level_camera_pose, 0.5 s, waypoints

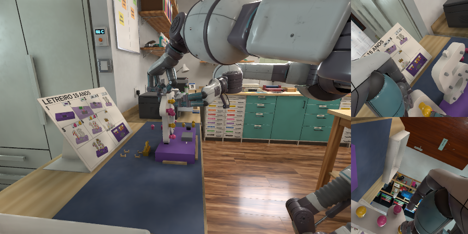R 14 117 629, -97 21 11, -11 0 -99, 15, tips 21 33 153, 23 82 155, 9 54 93. L -56 104 656, -1 100 0, 85 1 -53, 0, tips 30 -55 100, 25 -65 155, 8 -55 93. Base. Camera 354, 0 27 96, 100 0 0
R503529407403521511489500401015t500500500i500500500m500500500 L486526414499600500585501447000t500500500i500500500m500500500 B500500500

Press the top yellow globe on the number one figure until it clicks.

R500529408403521511489500401012t500501500i500499500 Li501505499
